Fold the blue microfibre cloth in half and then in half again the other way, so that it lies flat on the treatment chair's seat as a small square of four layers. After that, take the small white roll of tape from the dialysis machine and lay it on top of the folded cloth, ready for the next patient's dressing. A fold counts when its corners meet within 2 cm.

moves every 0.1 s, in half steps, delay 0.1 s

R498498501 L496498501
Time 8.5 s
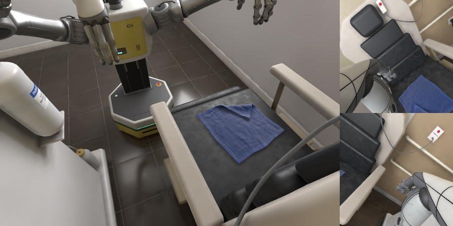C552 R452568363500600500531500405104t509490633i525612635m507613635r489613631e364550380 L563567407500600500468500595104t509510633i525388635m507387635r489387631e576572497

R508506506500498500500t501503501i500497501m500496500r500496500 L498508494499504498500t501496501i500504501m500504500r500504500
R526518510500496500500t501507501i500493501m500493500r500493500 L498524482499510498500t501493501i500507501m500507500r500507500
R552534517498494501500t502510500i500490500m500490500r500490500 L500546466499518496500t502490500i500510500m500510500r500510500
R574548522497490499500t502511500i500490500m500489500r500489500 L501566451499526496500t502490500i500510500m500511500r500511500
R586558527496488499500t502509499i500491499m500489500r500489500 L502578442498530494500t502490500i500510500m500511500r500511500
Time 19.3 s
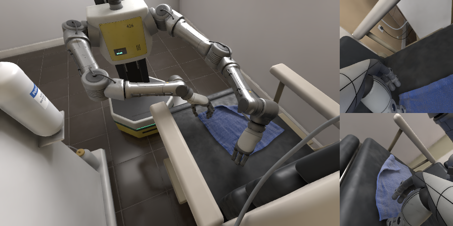C552 R533682384512598481599486490041t514522634i525579635m507580635r489580632e420614376 L567682326511599491564500577042t514478634i525420636m507420635r489420631e552624430

R496520499 L500524506
R496526499497502499500 L498530507
R496524499497502499500 L497526505
R498522501 L497520503
R499516503 L497514503
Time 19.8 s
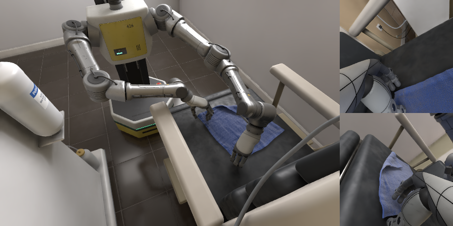C552 R533687384512597479598486489041t514522634i525579635m507580635r489580632e421618377 L568688326511599491564500577042t514478634i525420636m507420635r489420631e550627429

R499510503 L497510503
hold
hold
R503510501t500501500i500498500m500499500r500497500 L500510506t500497500i500502500m500502500r500502500
R504510501t501504500i500495500m500495500r500494500 L502510508t501494500i500505500m500505500r500505500
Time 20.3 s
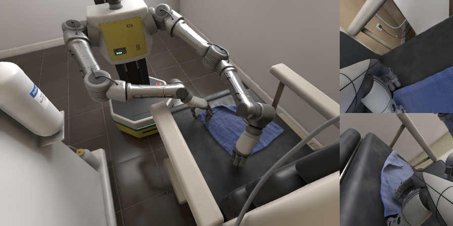C552 R533688384511597479598486489041t514522634i525579635m507580635r489580632e422618377 L567688326511599490564501577042t514479634i525421636m507420635r489420631e550627429

R506510500i500495500 L503510510
R506510500t501505500i500495500m500495500r500494500 L504510511t501494500i500506500m500505500r500505500
R508510499i500495500m500495500r500494500 L504510511t501494500i500506500m500505500r500505500
R508510499i500495500m500495500r500494500 L503510510t501495500i500506500m500505500r500505500
R508510499t501506500i500494500m500495500r500494500 L503510510t501495500i500507500m500505500r500505500
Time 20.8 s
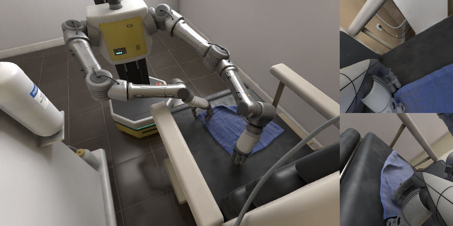C552 R534688384510597479599487489035t514520634i525571636m507572635r489570632e423618378 L569688328511599490564501577028t515472635i525426636m507429635r489428631e551628431

R508510498t501507500i500494500m500495500r500494500 L504510511t501495500i500507500m500505500r500505500
R508510498i500494500m500495500r500494499 L504510511t501495500i500507499m500505500r500505500
R508510499t501508500i500494500m500495500r500494499 L506512511t501495500i500508499m500505500r500505500
R508510499t501508500i500494500m500495500r500494500 L505512509t501495500i500508499m500505500r500505500
R506510500t502509500i500494500m500495500 L503510510m500505500r500505500
